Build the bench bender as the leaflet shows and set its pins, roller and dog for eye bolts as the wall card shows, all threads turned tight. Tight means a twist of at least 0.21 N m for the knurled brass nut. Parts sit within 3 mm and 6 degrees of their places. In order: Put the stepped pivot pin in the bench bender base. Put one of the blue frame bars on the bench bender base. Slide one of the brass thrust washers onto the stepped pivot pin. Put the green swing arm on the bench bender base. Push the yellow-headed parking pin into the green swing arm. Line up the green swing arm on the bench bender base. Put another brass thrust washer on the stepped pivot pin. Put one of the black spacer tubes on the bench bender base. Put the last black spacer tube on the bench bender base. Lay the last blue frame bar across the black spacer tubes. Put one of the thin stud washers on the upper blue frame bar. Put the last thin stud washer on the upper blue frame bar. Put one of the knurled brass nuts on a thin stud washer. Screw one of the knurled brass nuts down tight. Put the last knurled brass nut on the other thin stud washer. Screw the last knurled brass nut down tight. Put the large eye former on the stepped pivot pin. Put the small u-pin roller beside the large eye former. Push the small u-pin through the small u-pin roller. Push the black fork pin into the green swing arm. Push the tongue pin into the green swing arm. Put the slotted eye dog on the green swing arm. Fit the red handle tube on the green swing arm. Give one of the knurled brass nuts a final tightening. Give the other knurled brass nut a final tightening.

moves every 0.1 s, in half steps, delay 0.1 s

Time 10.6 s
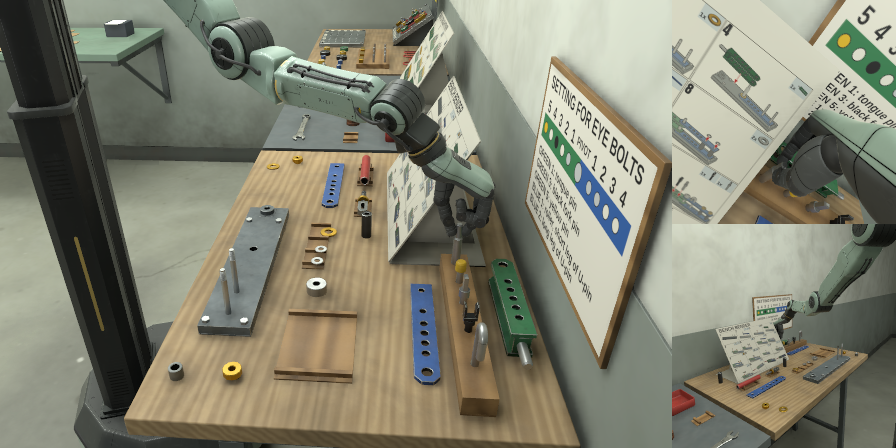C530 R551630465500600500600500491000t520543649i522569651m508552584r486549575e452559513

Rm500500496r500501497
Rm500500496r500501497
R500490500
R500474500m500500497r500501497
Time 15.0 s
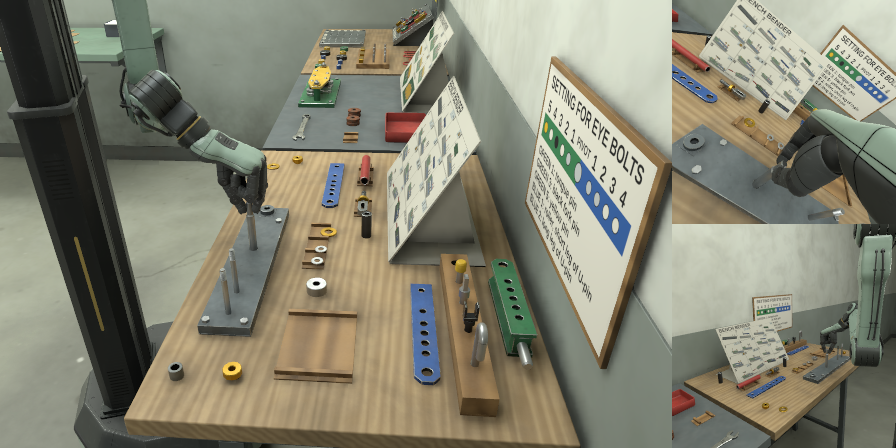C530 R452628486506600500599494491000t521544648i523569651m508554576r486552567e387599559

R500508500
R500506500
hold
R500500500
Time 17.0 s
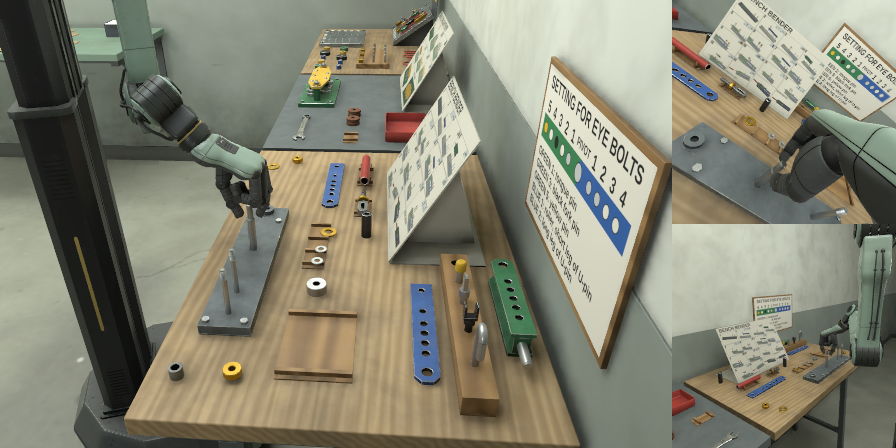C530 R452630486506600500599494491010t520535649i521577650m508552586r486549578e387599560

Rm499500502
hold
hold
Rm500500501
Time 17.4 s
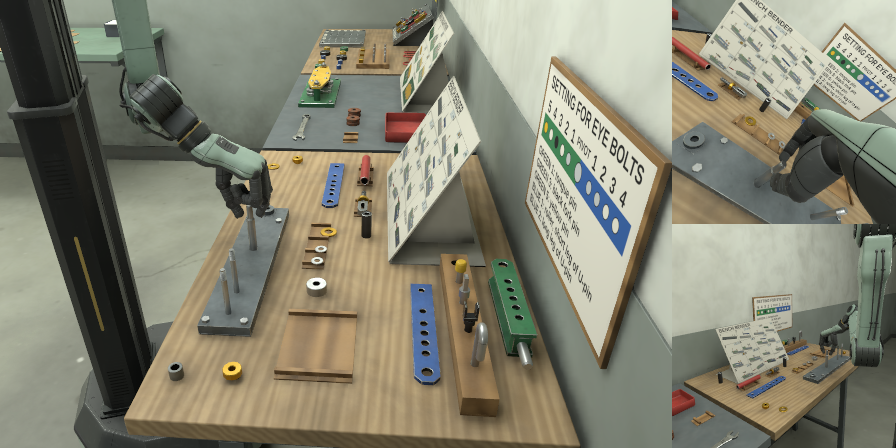C530 R452630486506600500599494491010t520535649i521577650m508552589r487548579e387599560

R500496502
R500482502
R500470500
R500468498
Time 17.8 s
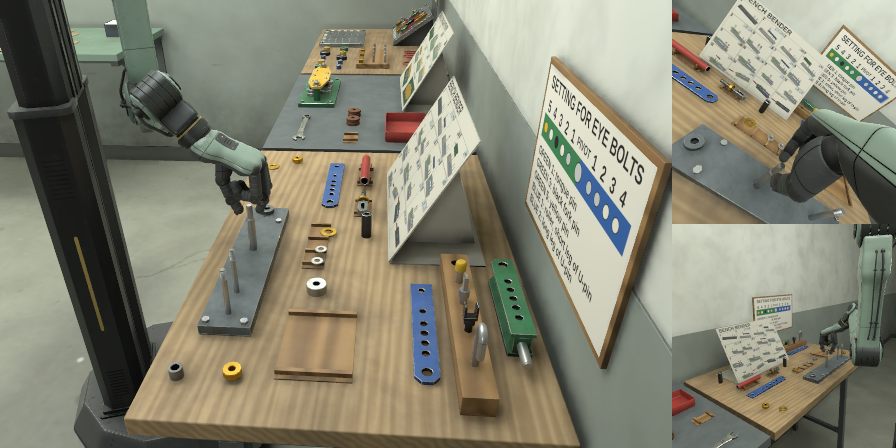C530 R452626486506600500599494491010t520535649i521577650m508552590r487548579e387599559

R500472500
R500480500
R500486500
hold
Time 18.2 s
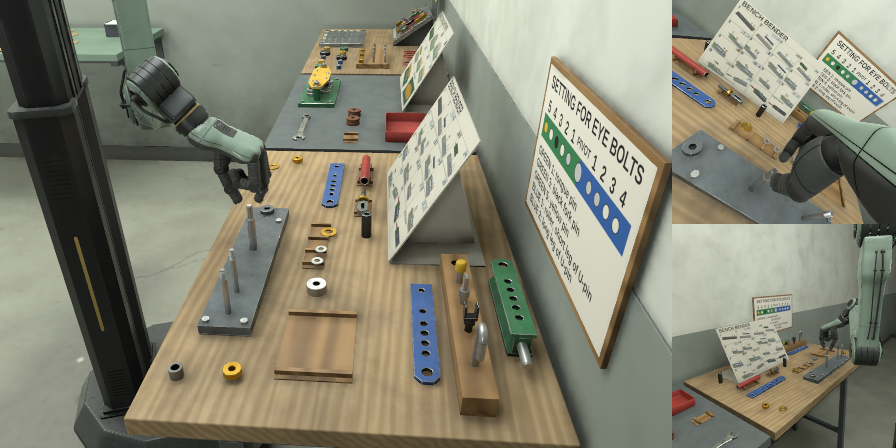C530 R452621486506600500599494491010t520535649i521577650m508552590r487548579e388598557

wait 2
Ri500501500
Rt499492502i499511502
Rt499475503i498527502
Rt500464501i499540499
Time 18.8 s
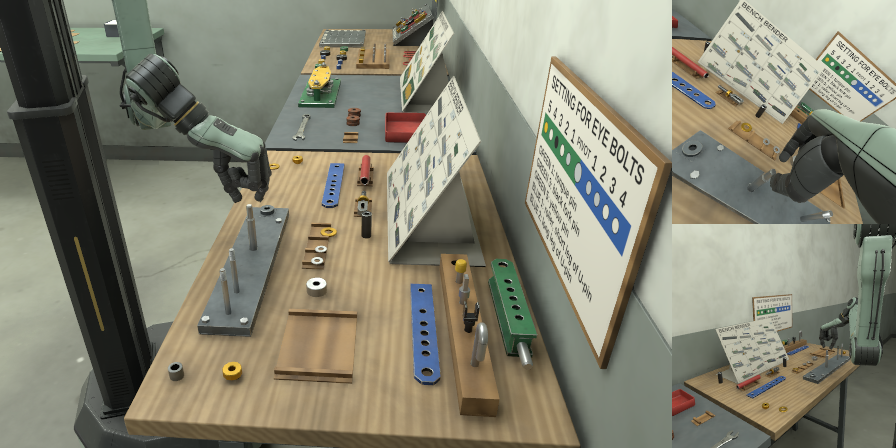C530 R452621486506600500599494491013t519534649i520580651m508552590r487548579e388598557

Rt501463497i500533497
Rt501474496i501522496
hold
hold
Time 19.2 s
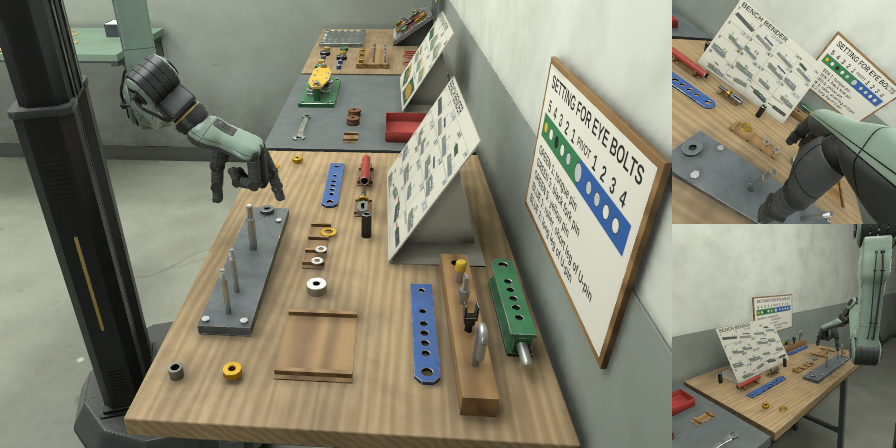C530 R452621486506600500599494491079t520490648i520623649m508552590r487548579e388598557

hold
R513504523t500506501i500498501
R526508545500498500500t500510501i500494502
R539510568500496500500t500512501i500491502
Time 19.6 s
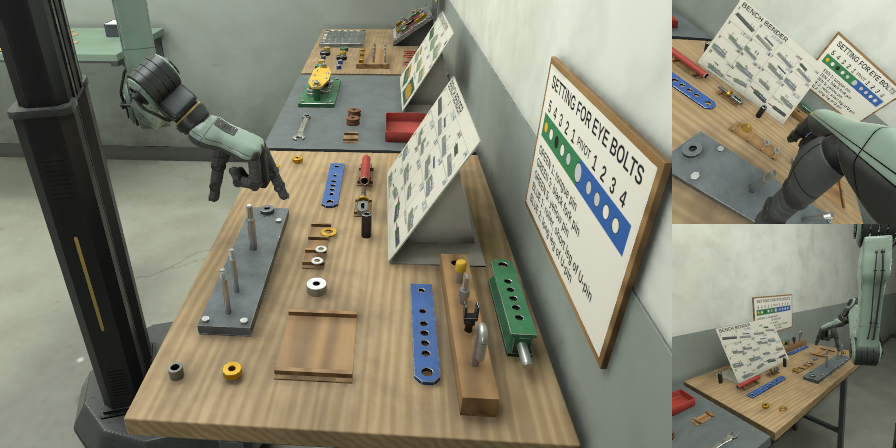C530 R454622489506600501599494491078t520491648i520624649m508552590r487548579e387599560

R549512582500494500500t500511500i500490501
R552514588500494500500t500511500i500490500
R552514588500494500500t500510499i500491499
R552516588500494500500t500510496i500491500
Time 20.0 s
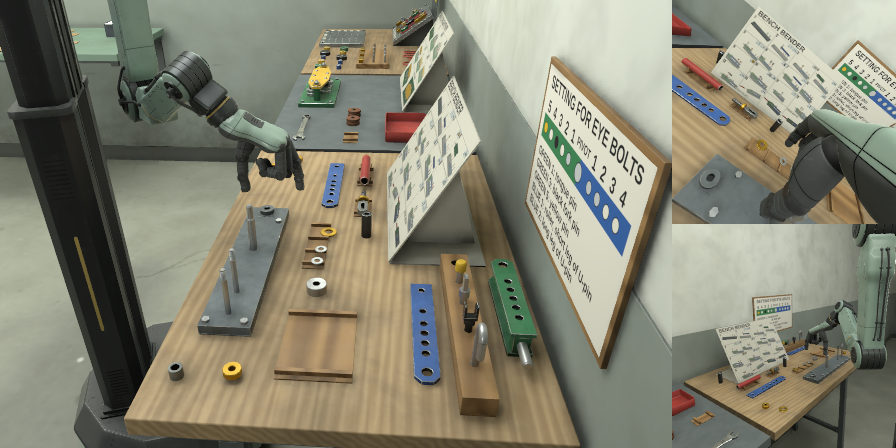C530 R465625507505600500600495495057t520505649i520611650m508552590r487548579e381598567

R554516588500496500500t500510489i499490496
R554514590500496500500t502511483i500489490
R552514590500494498500t502508484i501490485
R552514590502494498500i502493486
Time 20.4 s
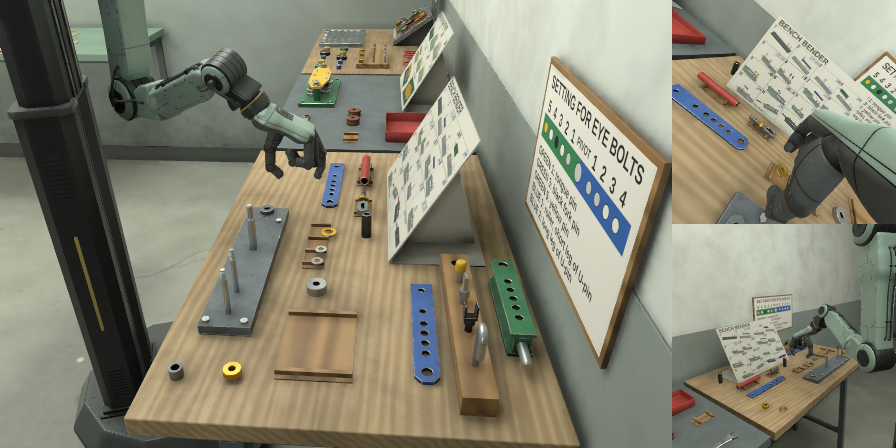C530 R476628524503600500600497498038t521518639i520598646m508552590r487548579e377598568

R555514588502494500500
R555516588502494500500t500502499i500501502
R555516588502494498500t500504499i500498503m500500498r500500499
R554514590500494498500t499500502i500499499m500500499r500500501
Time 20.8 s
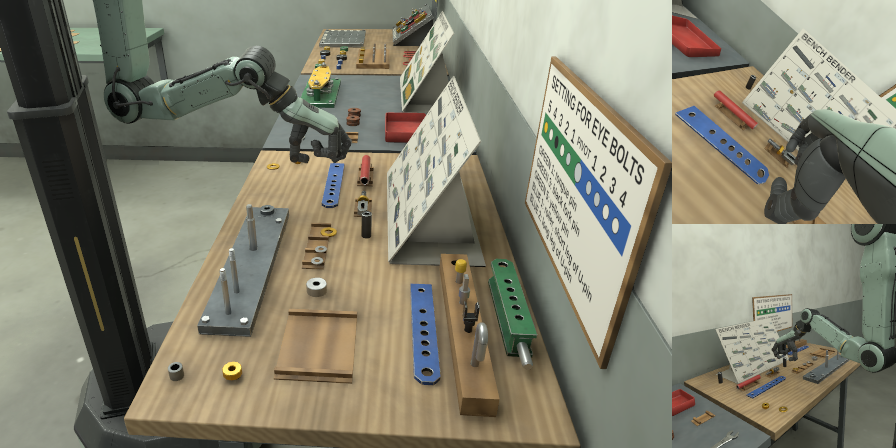C530 R489632547503600500600497503030t522523629i521592635m508552590r487548579e378598563

R554514590500496500500t500502501i501494495m500500498r500500499
R556514590502496500500t500505501i501493496m500500496r500500496
R556514588502494500500t500507499i501493498r500500496
R554514588502494500500t500497499i500503499m500500502r500500502
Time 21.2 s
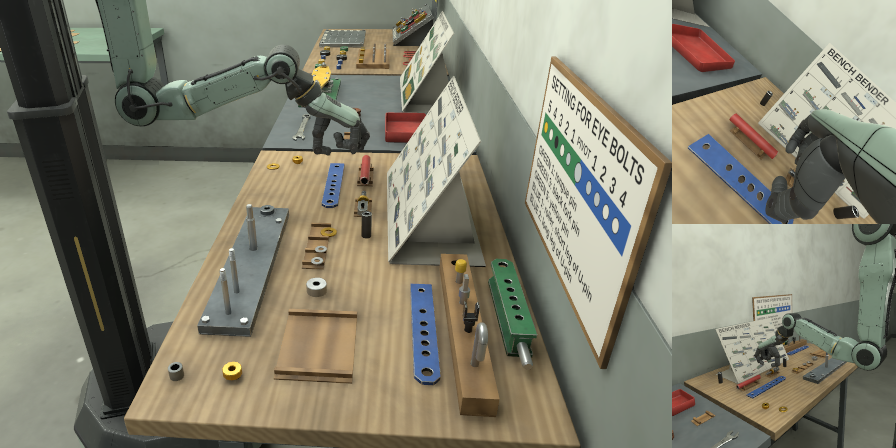C530 R499635564502600500600498506024t522526630i522586631m508552587r487548578e385599561

R554514590502494500500m500500504
R554514590502494500500
R554514588500494500500
R554514588500496500500
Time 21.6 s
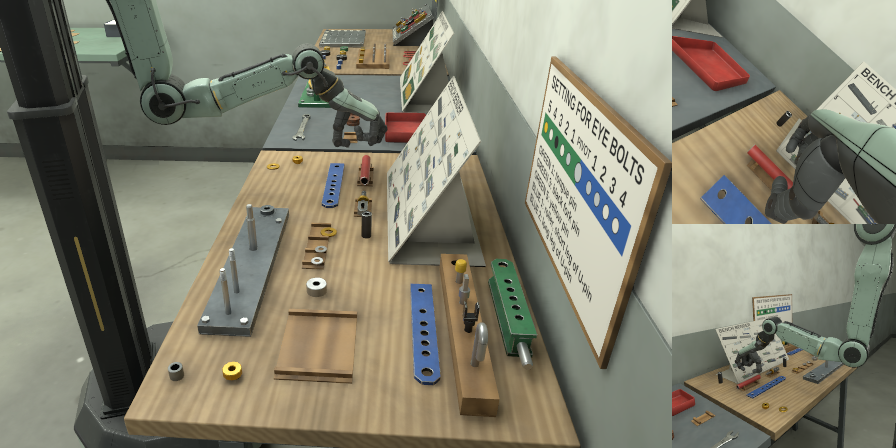C530 R511638584501600500599499511028t522524629i522589631m508552589r487548580e398598563

R556514588502496500500
R555514586502494500500
R551512582502494500500
R543510570
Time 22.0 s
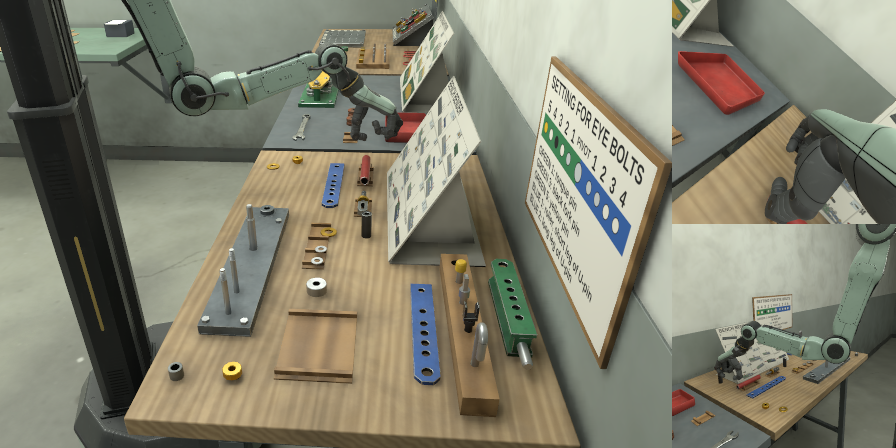C530 R523642604500600500599500515029t522523629i522589630m508552589r486548580e413595569

R534508555500498498500
R525506537500498498500
R515502523502498500500
R508500510
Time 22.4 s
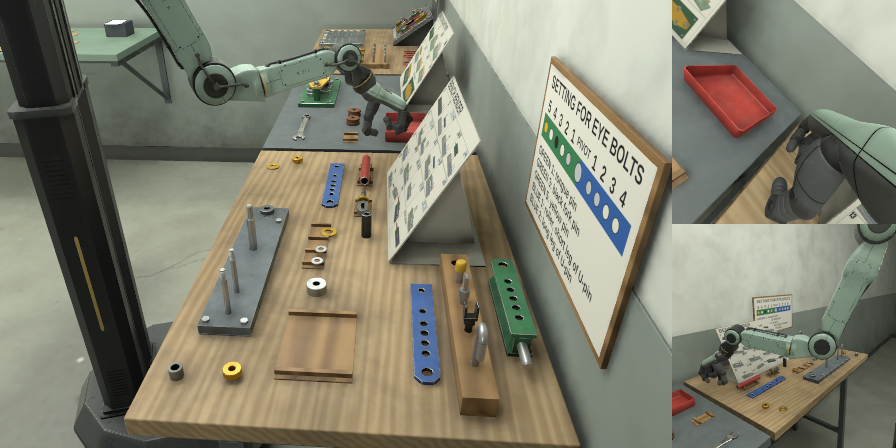C530 R531644617500600500599500517029t522523629i522589630m508552589r486548580e422591575

hold
R500500500
hold
B499500499
B493500495
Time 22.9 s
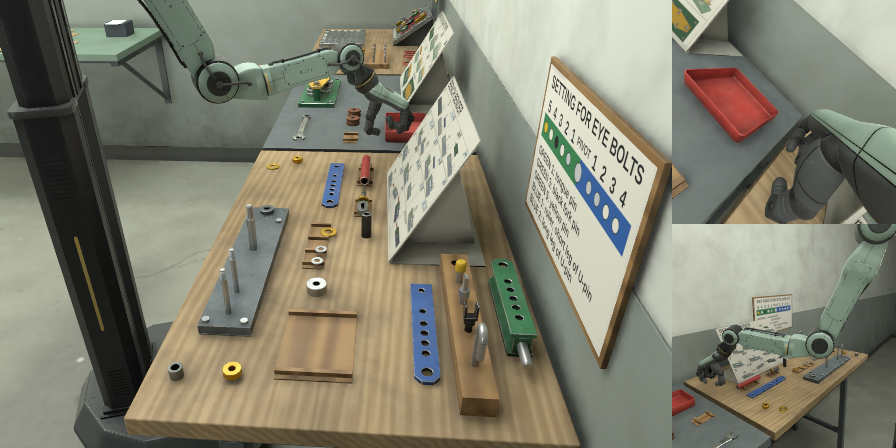C530 R532644618500600500598500518029t522523629i522589630m508552589r486548580e424590576

B483500487
B471501478
R494494496 B460501470
B452501466
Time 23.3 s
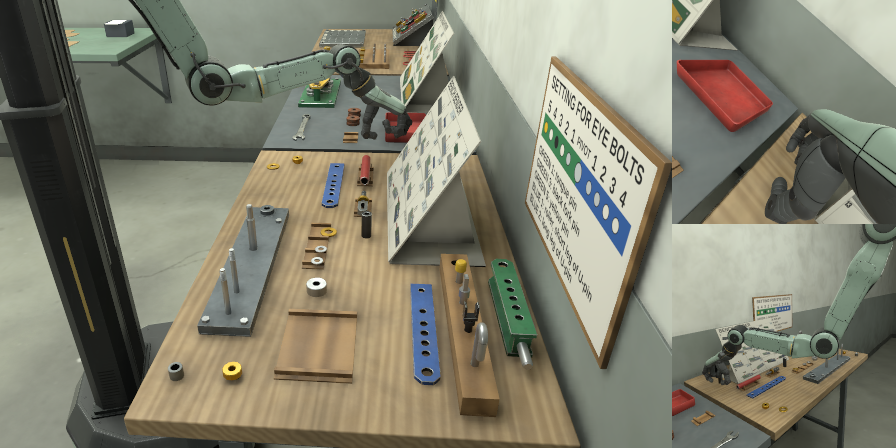C530 R527644607499600500599501512029t522523629i522589630m508552589r486548580e413590569

R496496498 B448502462
B447502460
B448502462
B453501465
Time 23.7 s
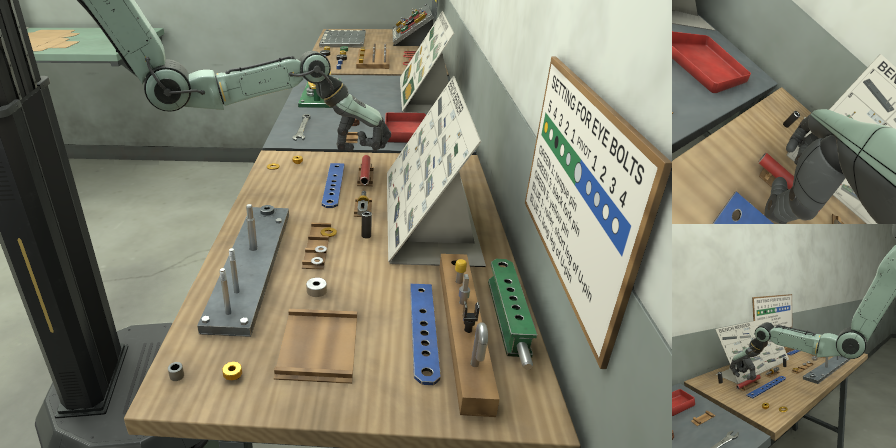C530 R510644586500600501600500502029t522523629i522589630m508552589r486548580e397591562

B460501470
B470501477
B482500486
R505504503 B493500495
